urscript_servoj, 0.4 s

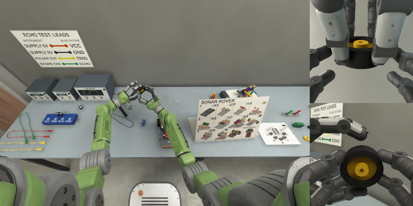R joints -17 7 8 73 130 -33 -27, 652 81 1033, 73 65 22, 64 -76 10, 37, tips 19 -26 146, 18 27 146, -18 27 146, -18 -26 146. L joints 13 -2 46 40 121 -74 -92, 672 106 1038, 65 -75 11, 24 7 -97, 74, tips 18 45 146, 18 -45 147, -18 -44 147, -18 45 147. Torso joints 757. Base. Head 0 52. Camera 109 1 1598, 62 0 -79, 0 -100 0
servoj([-0.2920, 0.1235, 0.1426, 1.2721, 2.2769, -0.5837, -0.4701]) # right
rq_move(181) # right
set_thumb([0.019, -0.026, 0.146]) # right
set_index([0.018, 0.027, 0.146]) # right
set_middle([-0.018, 0.027, 0.146]) # right
set_ring([-0.018, -0.026, 0.146]) # right
servoj([0.2229, -0.0369, 0.8089, 0.6954, 2.1083, -1.2943, -1.6103]) # left
rq_move(105) # left
set_thumb([0.018, 0.045, 0.146]) # left
set_index([0.018, -0.045, 0.147]) # left
set_middle([-0.018, -0.044, 0.147]) # left
set_ring([-0.018, 0.045, 0.147]) # left
set_torso([0.757])
set_base([0.000, 0.000, 0.0000])
set_head([-0.0002, 0.9023])

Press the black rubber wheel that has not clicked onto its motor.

rq_move(211) # right
set_thumb([0.019, -0.012, 0.142]) # right
set_index([0.019, 0.007, 0.140]) # right
set_middle([-0.017, 0.007, 0.140]) # right
set_ring([-0.017, -0.007, 0.140]) # right
servoj([0.2210, -0.0381, 0.8109, 0.6970, 2.1053, -1.2898, -1.6085]) # left
rq_move(131) # left
set_thumb([0.018, 0.034, 0.146]) # left
set_index([0.018, -0.036, 0.147]) # left
set_middle([-0.018, -0.045, 0.147]) # left
set_base([0.000, 0.000, -0.0002])
